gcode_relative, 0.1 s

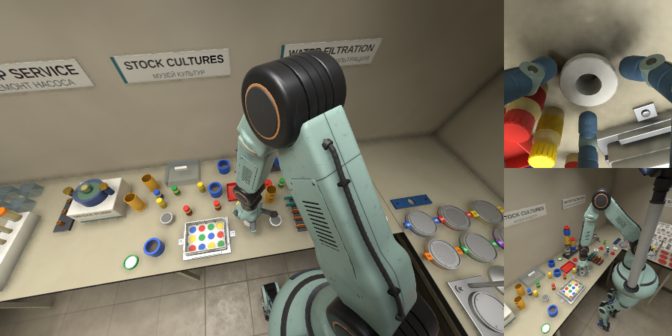R 312 168 33, 0 0 -100, -58 82 0, 58, tips 0 -37 147, 32 18 147, -32 18 147. Base. Head -9 54. Camera 42 199 769, 57 -9 -81, -15 -99 0

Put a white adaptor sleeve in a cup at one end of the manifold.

G91 G1 X0.1 Y-0.1 Z-1.6 A0.0 B0.0 C0.0 S42.0
